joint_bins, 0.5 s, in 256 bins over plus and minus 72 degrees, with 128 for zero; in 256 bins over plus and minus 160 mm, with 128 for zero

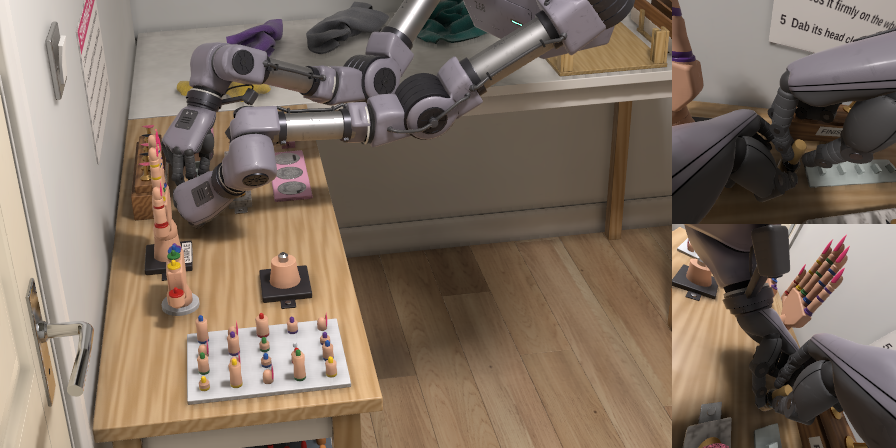R joints 45 -16 70 4 -81 -26, 680 -76 64, 3 1 -100, 83 56 3, 11, tips 12 32 124, 21 55 125, 5 62 126, -12 43 56, -28 41 51. L joints 52 -18 43 28 -63 13, 685 -73 23, -25 -68 -69, -97 20 15, 8, tips 15 -31 124, 22 -64 125, 5 -45 63, -12 -43 56, -28 -40 51. Torso joints 398. Base. Camera 1238 1685 949, -38 -80 -47, -89 45 -5

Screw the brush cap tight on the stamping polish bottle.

134 134 121 146 123 108 59 130 127 128 128 133 129 128 130 128 128 127 134 128 126 133 129 128 127 128 128 128 0 128 128 128 128 128 128 128 128 128 128 128 128 128 128 128 128 128 128 128
